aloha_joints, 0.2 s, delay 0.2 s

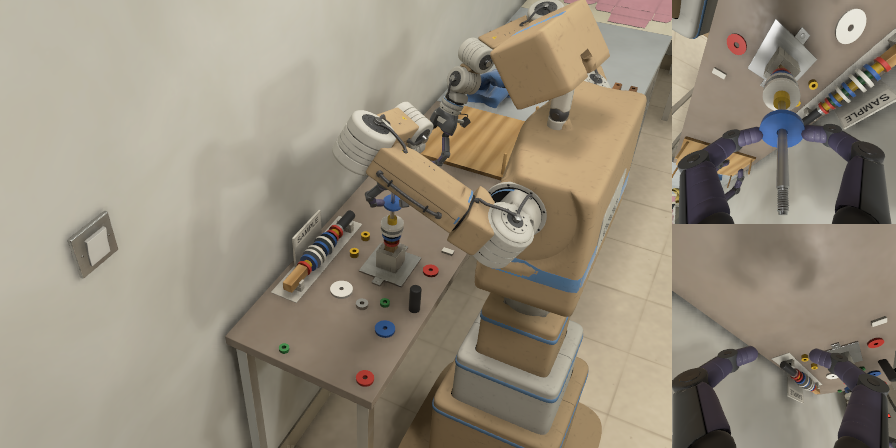R joints 113 58 -122 119 -48 1 4, 400 -266 142, 24 35 -90, -82 57 0, 56, tips 0 -37 135, 0 36 136. L joints 119 9 -108 116 -55 0 59, 361 26 202, 23 -27 -93, 76 65 0, 40, tips 0 26 130, 0 -30 130. Torso joints 475. Base. Camera -217 1265 1275, 39 -66 -64, -87 -49 -2
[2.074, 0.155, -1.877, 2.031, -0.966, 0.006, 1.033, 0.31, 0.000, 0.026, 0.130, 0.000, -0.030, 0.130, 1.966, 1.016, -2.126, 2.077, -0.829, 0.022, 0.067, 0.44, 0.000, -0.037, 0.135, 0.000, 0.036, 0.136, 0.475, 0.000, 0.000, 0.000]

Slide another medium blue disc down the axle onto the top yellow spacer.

[1.970, 0.163, -1.937, 2.070, -0.916, -0.177, 1.011, 0.20, 0.000, 0.022, 0.129, 0.000, -0.021, 0.128, 1.967, 1.017, -2.126, 2.078, -0.831, 0.022, 0.068, 0.44, 0.000, -0.037, 0.135, 0.000, 0.035, 0.135, 0.475, 0.000, 0.000, 0.000]
